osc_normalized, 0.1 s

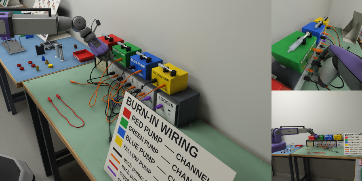R 831 45 959, 38 28 -88, 44 -89 -9, 0, tips 19 35 104, 19 60 104, 7 32 70, -8 29 63, -17 31 56. Base. Camera 730 -1240 1530, 15 85 -51, 98 -18 -1

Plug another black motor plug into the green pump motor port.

[-0.003, -0.001, -0.003, -0.032, 0.035, -0.009, 1.00, -0.003, -0.013, 0.009, -0.003, 0.010, 0.010, 0.000, 0.000, 0.000, 0.000, 0.000, 0.000, 0.000, 0.000, 0.000, 0.000, 0.000, 0.000]
